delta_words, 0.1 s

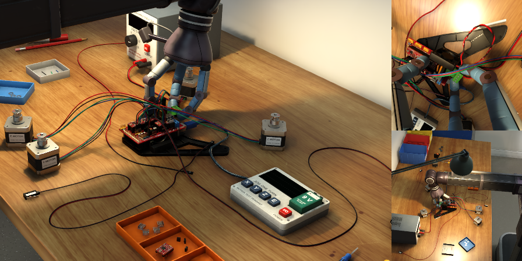R -13 550 1061, -17 97 -19, 80 25 54, 45, tips 0 -60 145, 17 4 149, -15 3 149. Camera 589, 2 49 87, 100 -4 0

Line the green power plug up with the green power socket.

R left 1 close 24t500510502i484499494m516497493
